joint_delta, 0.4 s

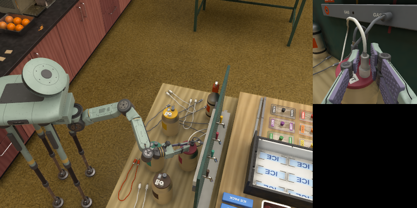R joints -6 108 103 84 152 90 -100, 930 -263 256, 95 29 -14, 30 -96 0, 21. Torso joints 540. Base. Camera 772 -1304 1822, 0 67 -75, 100 -4 -4

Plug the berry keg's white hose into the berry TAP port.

R500502496513495512498513 B500500500
